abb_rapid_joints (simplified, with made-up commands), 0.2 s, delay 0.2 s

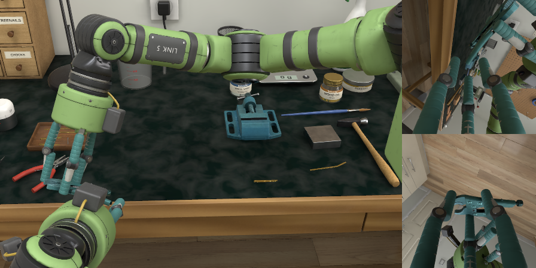R joints 61 37 -46 85 -108 83 77, 608 -162 136, 32 40 -86, -58 -64 -51, 42. L joints 49 4 -34 67 -93 77 70, 538 -107 126, -9 -90 -43, 65 -38 66, 32. Torso joints 688. Camera 410 412 601, -3 -83 -56, -100 3 0
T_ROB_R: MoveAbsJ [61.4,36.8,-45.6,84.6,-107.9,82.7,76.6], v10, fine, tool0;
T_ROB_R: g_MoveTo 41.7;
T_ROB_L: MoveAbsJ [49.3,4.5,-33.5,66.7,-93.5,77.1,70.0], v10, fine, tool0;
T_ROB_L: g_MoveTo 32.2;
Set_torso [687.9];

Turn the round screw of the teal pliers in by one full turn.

T_ROB_R: MoveAbsJ [60.2,35.9,-43.3,84.9,-109.5,84.2,103.0], v50, fine, tool0;
T_ROB_R: g_MoveTo 33.7;
T_ROB_L: MoveAbsJ [37.4,10.9,-29.1,87.9,-101.8,64.7,87.4], v500, fine, tool0;
